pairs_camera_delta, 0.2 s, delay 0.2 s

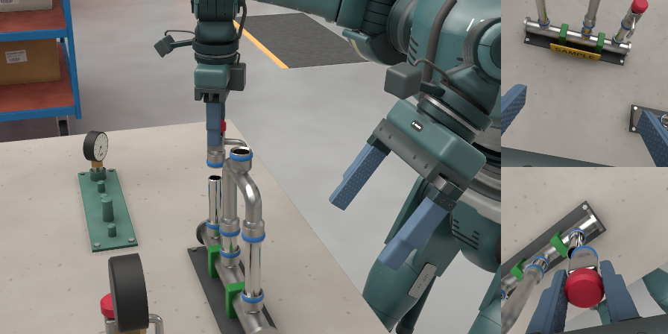R -55 -54 1129, -2 90 43, 11 -43 90, 31. L 115 56 709, -58 80 19, -28 -41 87, 110. Base. Camera 669, 1 -90 -43

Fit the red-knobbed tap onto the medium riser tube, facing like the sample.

R: position x=-2 y=+16 z=-7 rotation rx=-0.5 ry=-0.8 rz=-0.1 grip=-31 | L: position x=+0 y=+0 z=+0 | base forward=+0 left=+0 turn_left=+0.0
